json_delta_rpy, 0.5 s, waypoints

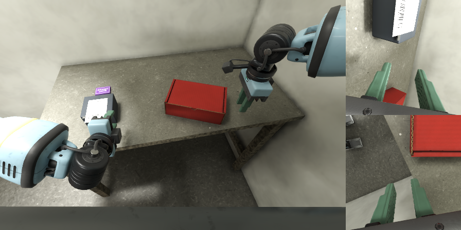R 519 -230 155, 0 1 -100, 100 -1 0, 25. L 479 205 123, 91 11 -40, 41 0 91, 39. Base. Head 0 52. Camera 169 0 547, 62 0 -79, 0 -100 0

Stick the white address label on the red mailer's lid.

{"right": {"position": {"x": 0.0, "y": 0.3, "z": 0.0}, "rotation": {"roll": 0.0, "pitch": -0.2, "yaw": -0.1}}, "left": {"position": {"x": -30.8, "y": 64.5, "z": -20.6}, "rotation": {"roll": -1.1, "pitch": -14.2, "yaw": 4.7}, "grip": 0.33}, "base": {"forward": 0.6, "left": 0.2, "turn_left": 0.0}, "head": {"pan": 0.1, "tilt": -0.1}}
